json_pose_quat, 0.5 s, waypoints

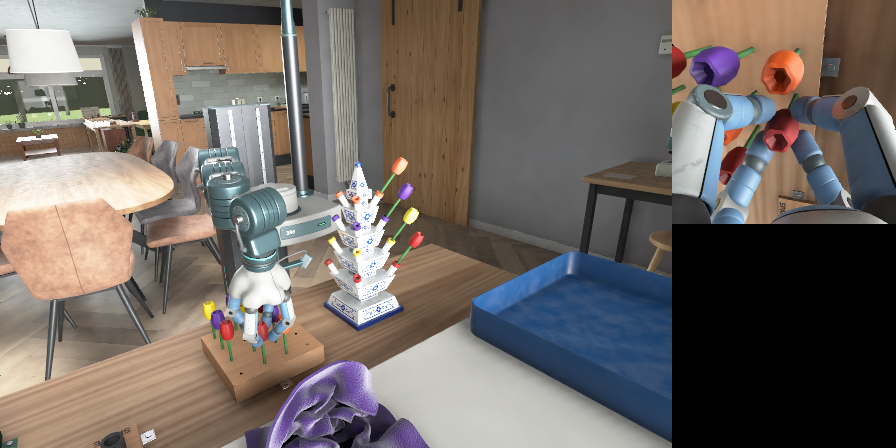R 544 -291 857, -21 0 -98, 69 -71 -15, 25, tips 0 -23 157, 21 0 158, 0 21 158, -22 0 158. Base. Camera 1204 -551 1306, -78 53 -32, 58 82 -5
{"arm": {"position": [0.544, -0.291, 0.857], "rotation": [0.040, -0.921, -0.377, 0.095], "gripper": 0.025, "thumb": [0.000, -0.023, 0.157], "index": [0.021, 0.000, 0.158], "middle": [0.000, 0.021, 0.158], "ring": [-0.022, 0.000, 0.158]}, "base": [0.000, 0.000, 0.000]}

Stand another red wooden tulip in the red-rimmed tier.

{"arm": {"position": [0.545, -0.292, 0.890], "gripper": 0.006, "thumb": [0.000, -0.005, 0.148], "index": [-0.006, 0.000, 0.142], "middle": [0.000, -0.006, 0.142], "ring": [0.005, 0.000, 0.142]}}
